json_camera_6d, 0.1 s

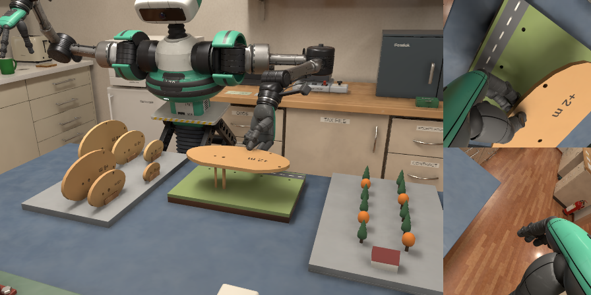R -658 -306 1227, 1 94 35, -36 33 -88, 96, tips 15 -12 123, 21 106 124, 4 106 125, -13 107 122, -28 104 102. L 71 -1 974, -60 50 -63, -25 -86 -44, 2, tips 17 -48 121, 22 -66 127, 3 -64 127, -10 -40 66, -21 -39 60. Base. Camera 453, -2 -94 -35
{"right": {"position": [-0.658, -0.306, 1.227], "rotation": [0.935, 0.114, -0.337, -0.355, 0.329, -0.875], "gripper": 0.096, "thumb": [0.015, -0.012, 0.123], "index": [0.021, 0.106, 0.124], "middle": [0.004, 0.106, 0.125], "ring": [-0.013, 0.107, 0.122], "little": [-0.028, 0.104, 0.102]}, "left": {"position": [0.071, -0.001, 0.974], "rotation": [0.762, 0.109, -0.638, -0.250, -0.860, -0.445], "gripper": 0.002, "thumb": [0.017, -0.048, 0.121], "index": [0.022, -0.066, 0.127], "middle": [0.003, -0.064, 0.127], "ring": [-0.010, -0.040, 0.066], "little": [-0.021, -0.039, 0.060]}, "base": [0.000, 0.000, 0.000]}

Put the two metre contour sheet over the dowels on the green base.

{"right": {"position": [-0.658, -0.306, 1.228], "rotation": [0.935, 0.114, -0.337, -0.355, 0.329, -0.875], "gripper": 0.096, "thumb": [0.015, -0.012, 0.123], "index": [0.021, 0.106, 0.124], "middle": [0.004, 0.106, 0.125], "ring": [-0.013, 0.107, 0.122], "little": [-0.028, 0.104, 0.102]}, "left": {"position": [0.071, 0.004, 0.976], "rotation": [0.758, 0.104, -0.644, -0.264, -0.854, -0.449], "gripper": 0.000, "thumb": [0.017, -0.064, 0.113], "index": [0.022, -0.057, 0.124], "middle": [0.004, -0.057, 0.124], "ring": [-0.010, -0.040, 0.066], "little": [-0.021, -0.039, 0.060]}, "base": [0.000, 0.000, 0.000]}
